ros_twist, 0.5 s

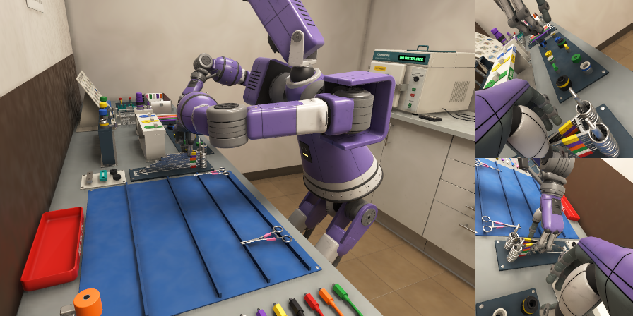R 298 -436 167, 0 0 -100, 71 70 0, 28, tips 15 25 125, 24 68 125, 6 68 125, -10 40 66. L 374 -269 69, -1 -3 -100, -4 100 -3, 31, tips 15 -24 125, 24 -70 125, 6 -70 126, -10 -41 63. Base. Camera 620 762 462, -37 -85 -37, -92 39 3

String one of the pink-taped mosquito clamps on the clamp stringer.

right_twist: {linear: {x: 0.000, y: 0.000, z: 0.000}, angular: {x: 0.00, y: 0.00, z: 0.00}}
right_gripper: {position: 0.028}
right_thumb: {thumb_x: 0.000, thumb_y: 0.000, thumb_z: 0.000}
right_index: {index_x: 0.000, index_y: 0.000, index_z: 0.000}
right_middle: {middle_x: 0.000, middle_y: 0.000, middle_z: 0.000}
right_ring: {ring_x: 0.000, ring_y: 0.000, ring_z: 0.000}
left_twist: {linear: {x: -0.005, y: 0.062, z: 0.044}, angular: {x: 0.00, y: 0.00, z: 0.00}}
left_gripper: {position: 0.031}
left_thumb: {thumb_x: 0.000, thumb_y: 0.000, thumb_z: 0.000}
left_index: {index_x: 0.000, index_y: 0.000, index_z: 0.000}
left_middle: {middle_x: 0.000, middle_y: 0.000, middle_z: 0.000}
left_ring: {ring_x: 0.000, ring_y: 0.000, ring_z: 0.002}
cmd_vel: {linear: {x: 0.000, y: 0.000}, angular: {z: 0.000}}
